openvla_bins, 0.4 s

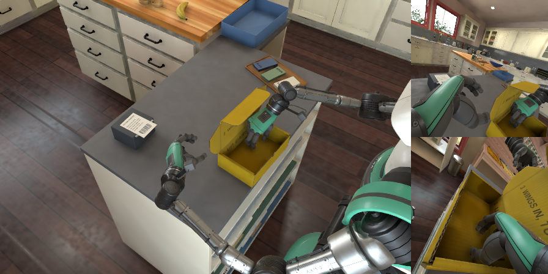R 199 16 1293, -5 62 79, -81 44 -39, 40, tips 15 19 124, 24 74 126, 6 74 126, -10 40 66, -22 39 59. L -25 33 1069, 64 -15 75, 55 78 -31, 46, tips 15 -16 124, 24 -77 125, 6 -77 125, -10 -40 67, -21 -39 60. Base. Camera 1871, 0 -65 -76

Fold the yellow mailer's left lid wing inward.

128 128 128 128 128 128 119 128 128 128 128 128 128 128 128 128 128 128 128 128 128 128 117 131 148 119 166 88 123 128 128 128 128 128 128 128 128 128 128 128 128 128 128 128 128 128 128
